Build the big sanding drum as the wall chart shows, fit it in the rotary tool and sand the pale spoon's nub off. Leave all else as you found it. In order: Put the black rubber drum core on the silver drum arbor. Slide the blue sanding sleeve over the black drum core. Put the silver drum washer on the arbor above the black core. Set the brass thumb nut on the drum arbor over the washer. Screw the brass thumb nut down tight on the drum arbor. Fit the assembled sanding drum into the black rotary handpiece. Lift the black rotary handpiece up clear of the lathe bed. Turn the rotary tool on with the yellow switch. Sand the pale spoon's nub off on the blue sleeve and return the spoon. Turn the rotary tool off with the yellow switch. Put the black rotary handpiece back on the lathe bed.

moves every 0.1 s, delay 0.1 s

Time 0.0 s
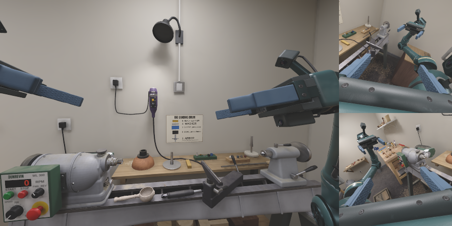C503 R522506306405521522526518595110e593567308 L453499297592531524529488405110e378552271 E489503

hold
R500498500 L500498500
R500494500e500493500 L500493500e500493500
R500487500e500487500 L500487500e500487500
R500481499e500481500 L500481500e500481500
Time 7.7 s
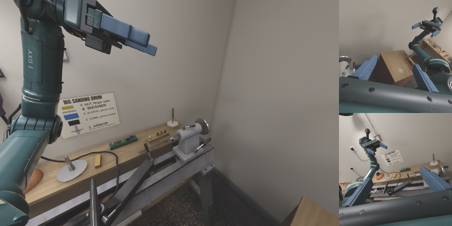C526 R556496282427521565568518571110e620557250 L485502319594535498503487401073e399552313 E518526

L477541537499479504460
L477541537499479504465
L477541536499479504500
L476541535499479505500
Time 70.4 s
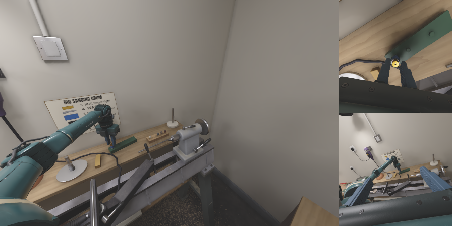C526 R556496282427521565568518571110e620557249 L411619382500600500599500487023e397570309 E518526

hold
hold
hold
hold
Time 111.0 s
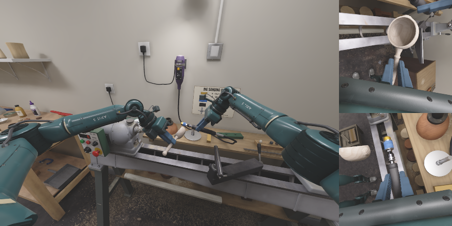C526 R535584372451586517532500595020e569547288 L503584343569573500565438456011e398556312 E518526

L516492500486486493500
L513495506491490495500
L509497510496495497500
L505499512498498499500
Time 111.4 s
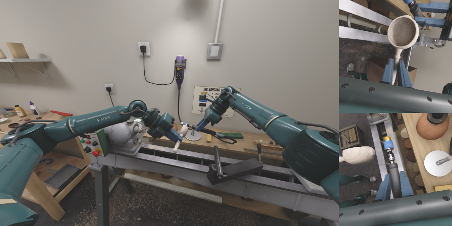C526 R535584372451586517532500595020e569547288 L509581345574567500565428476011e401557314 E518526

L502500508
L501500503
hold
hold
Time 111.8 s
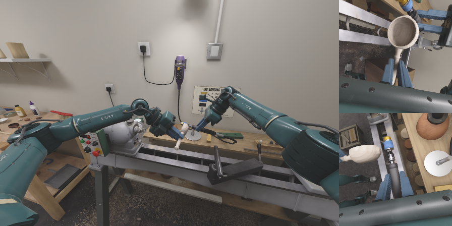C525 R535584372451586517532500595020e569547288 L510581347574567500565427477011e402557315 E518526

L499503502506500499500
L498506504511501498500
L497508504513501498500
L497509505514501497500
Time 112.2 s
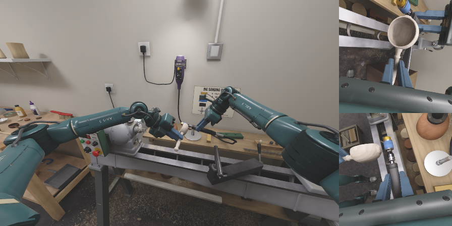C526 R535584372451586517532500595020e569547288 L509583348576565508563430468011e400558313 E518526

L499507505512501498500
L500504505508500499500
L501502505
L501501505
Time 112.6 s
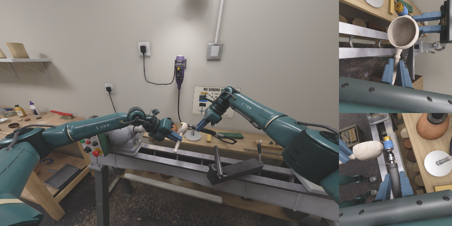C526 R535584372451586517532500595020e569547288 L509585351577562515562433459011e398559312 E518526

L498500504498503501500
L495498504497506502500
L495497503495507503500
L496496502494507503500
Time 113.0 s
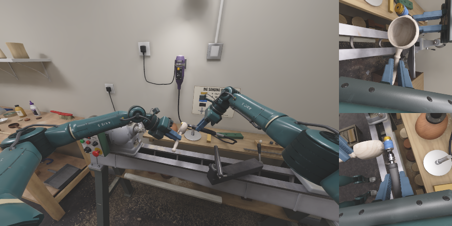C526 R536584372452586517533499594020e569547288 L507585352576564505560433457011e400559313 E518526

L496496501494506503500
L496496501493505503500
L497495501492504504500e510494507
L498495501492503504500e510492507
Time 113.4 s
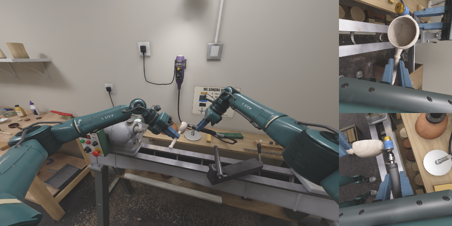C526 R536584372452586517533499594020e569547288 L506583352574567494559431458011e403558315 E518526

L499495501492502504500
L499496501491501504500
L500496500491499504500
L500496500492498504500
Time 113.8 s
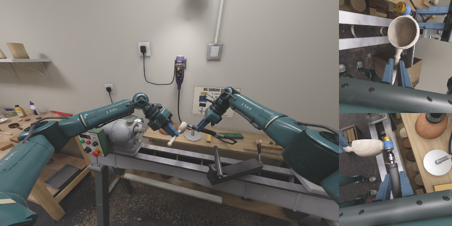C526 R536585372452586517533499594020e569547288 L505581352570570485562430465011e407556318 E518526

L501496500492497504500
L502496500492496504500
L502497500492495504500
L503498500493494504500
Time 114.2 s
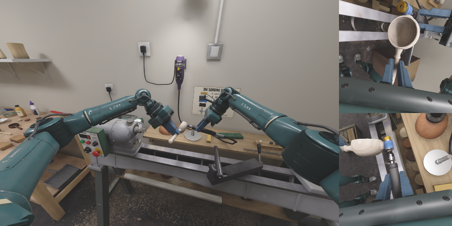C526 R536585372452586517533499594020e569547288 L506579352567571480567430475011e410554319 E518526

L503498500494493504500
L504498500494492503500
L504499499495491503500
L504500499497490503500
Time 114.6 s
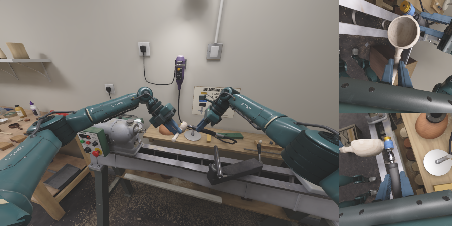C526 R535585372452586517533499595020e569547288 L508577351566572482571431487011e411553320 E518526

L505500500498490502500
L505500500498490501500
L505501500499490502500
L505502500500490502500
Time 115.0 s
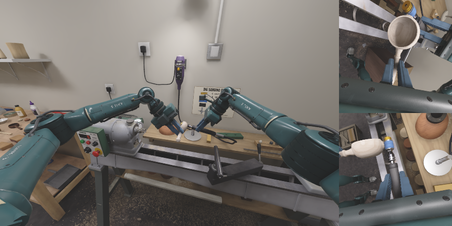C526 R535585372452586517533500595020e569547288 L510577350567574489574433498011e410552319 E518526

L505503500502490501500
L505504500503490500500
L505504500504491500500
L505503500505492500500
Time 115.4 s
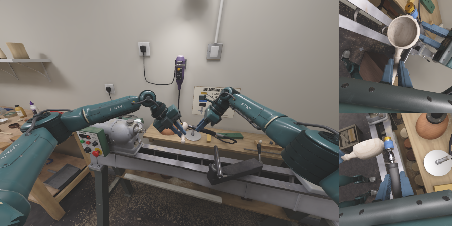C526 R535585372452586517532500595020e569547288 L513579350567574501574433505011e409551319 E518526

L505504500506493499500
L504504501507493499500
L503504501507494499500
L503504501508495499500
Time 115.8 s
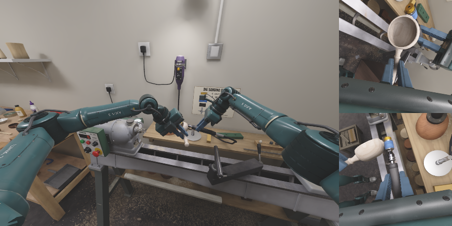C526 R535584372451586517532500595020e569547288 L515581350567572516573432505011e407550318 E518526

L503504501508497498500
L502504500509498498500e496500498
L501504500509499498500e496499498
L501504500509500499500
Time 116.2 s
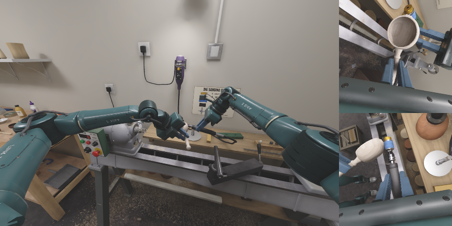C526 R535584372451585517532500595020e569547288 L516583350568568526571430500011e406550317 E518526

L500504501508501499500
L499504501508503499500
L498504501508504499500
L498504500507504499500
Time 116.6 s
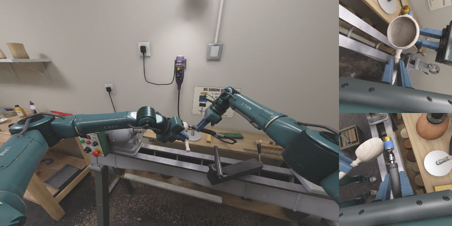C526 R535584372451586517532500595020e569547288 L515584350570564532570429489011e404552316 E518526

L497503500506505499500
L496503501506507500500
L495503501505508500500
L495503501504508500500
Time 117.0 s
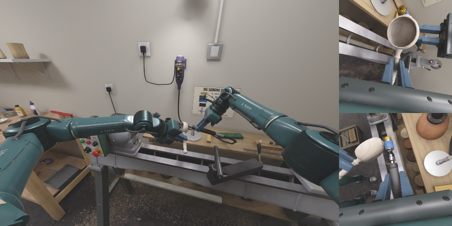C526 R535584372451586517532500595020e569547288 L514586351573560531567430476011e401553314 E518526

L494502501503508501500
L494501501502509501500
L494501501501509501500
L494500501501509501500
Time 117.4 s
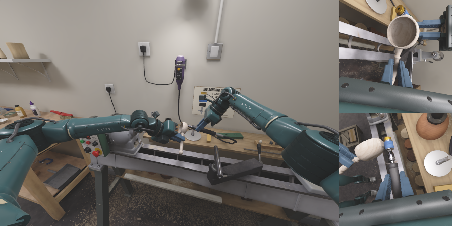C526 R535584372451586517532500595020e569547288 L511586351576560523564432465011e399553313 E518526

L494499502499508502500
L495497501497507502500
L497495500492503503500e503493503
L499492499487499504500
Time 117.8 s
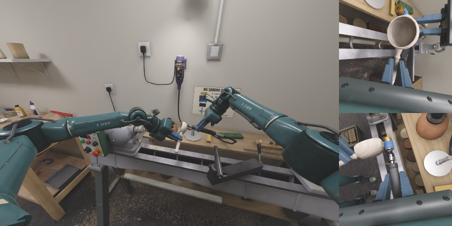C526 R535584372451586517532500595020e569547288 L509585351576563512563432463011e399552313 E518526

L500490499485498505500
L500491499484497505500
L501493499487497505500
L501495500492497503500
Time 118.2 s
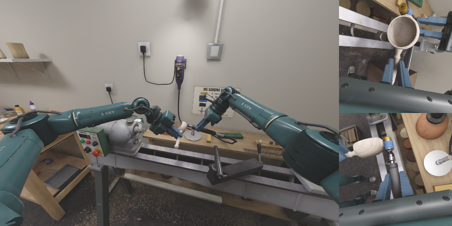C526 R535584372451586517532500595020e569547288 L509581351571570500569430480011e404549316 E518526

L501498500
hold
hold
L499500497
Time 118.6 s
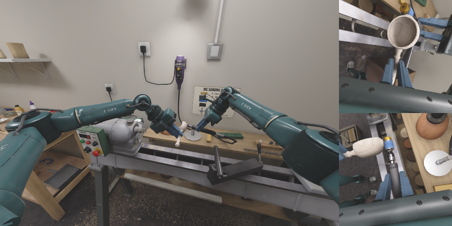C526 R535584372451586517532500595020e569547288 L509580351571571500569430482011e404549316 E518526

L497501493
L497502494502501499500
L498502497504502499500
L499501499503502499500
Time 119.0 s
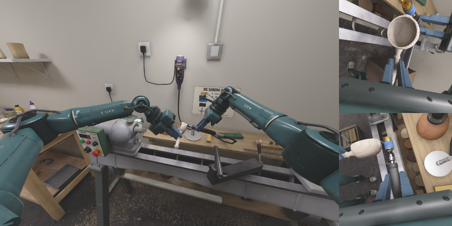C525 R535584372451586517531500595020e569547288 L508581349571570501569430480011e402549315 E518526

hold
hold
L503498500496497500500
L505497500490494500500
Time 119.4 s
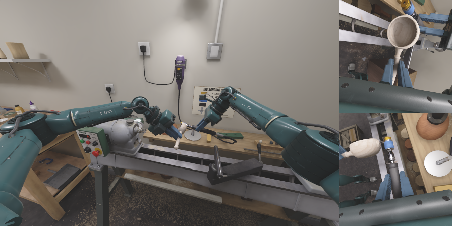C525 R535584372451586517532500595020e569547288 L509581349572570500568430481011e402549315 E518526

L507495500487493500500
L507494500487492500500
L506495501489493500500
L505497502492495500500
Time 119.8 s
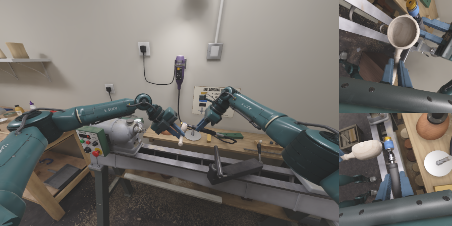C526 R535584372451586517532500595020e569547288 L511579349572569495570428502011e406548317 E518526

L503498504496498499500
L502499505
L498499504498503500500
L495498503497506500500
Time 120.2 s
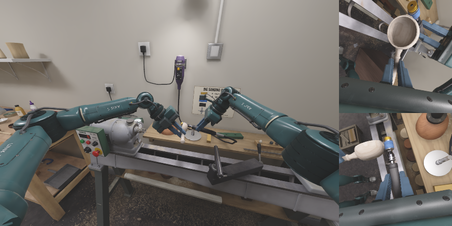C525 R535584372451586517533499595020e569547288 L512578350572569492569428506011e407549318 E518526

R499499499500499500500 L494499502498508500500
L494500502499509500500
L494500502499509499500
L495500502500510499500
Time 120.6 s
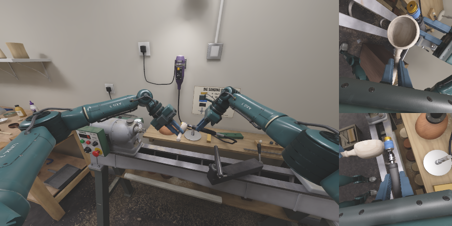C526 R535584372452586517533499594020e569547288 L509577351571568481569428499011e409550319 E518526

L495501502502509499500
L495501502503509498500
L495502501503508497500
L496503501504508497500
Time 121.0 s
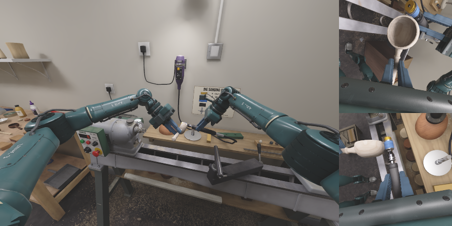C526 R535584372452586517532499595020e569547288 L507578352570567474566426488011e411552320 E518526

L497503502506507497500
L497503502506506497500
L498504501507506497500
L498504501508505497500
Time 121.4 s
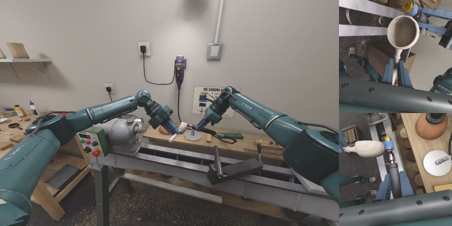C526 R535584372451586517533499595020e569547288 L506580352570566473562425476011e410553319 E518526

L499504501508503496500
L499504501508502496500
L500504501508501496500
L501504501508499496500
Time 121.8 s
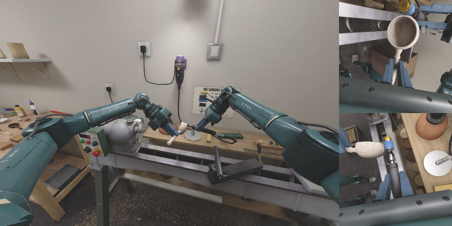C526 R535584372451586517532499595020e569547288 L505582352572565478557425466011e408555318 E518526

L502504501509498496500
L502504500509497496500
L503504500508496496500
L503503500507496496500
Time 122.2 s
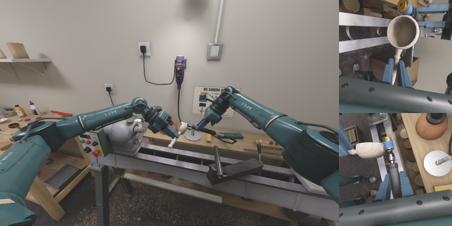C526 R535584372451586517532499595020e569547288 L506584352577563488554427459011e403557316 E518526

L504503500507495496500
L504503500507493496500
L505503500505492497500e492496495
L505502500504492497500
